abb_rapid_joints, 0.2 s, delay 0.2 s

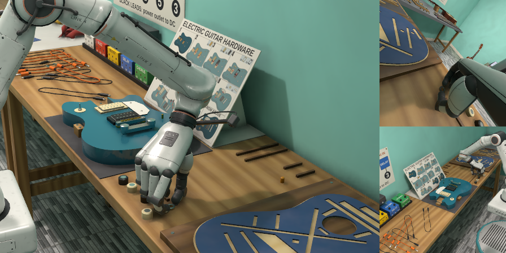R joints 8 25 103 -59 102 116, 476 -180 799, -6 -4 -100, -81 -58 7, 11, tips 24 44 154, 25 90 157, 9 62 105, -14 57 94, -30 55 85. Torso joints 381. Base. Camera 3 -1236 1520, 40 82 -41, 90 -43 2
MoveAbsJ [8.1,25.1,103.4,-58.7,101.7,115.8], vmax, fine, tool0;
g_MoveTo 10.5;
Set_thumb [24.1,44.0,154.3];
Set_index [24.9,89.9,156.9];
Set_middle [8.8,61.7,105.3];
Set_ring [-13.9,57.0,93.8];
Set_little [-30.3,55.0,84.7];
Set_torso [380.6];
Set_base [0.0,0.0,0.0];

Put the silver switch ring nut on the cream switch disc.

MoveAbsJ [8.5,24.9,103.2,-58.5,101.7,115.1], vmax, fine, tool0;
g_MoveTo 4.0;
Set_thumb [24.1,48.0,154.3];
Set_index [24.9,84.9,156.8];
Set_middle [8.7,61.4,105.2];
Set_ring [-14.3,57.2,93.8];
Set_little [-29.5,55.2,84.3];
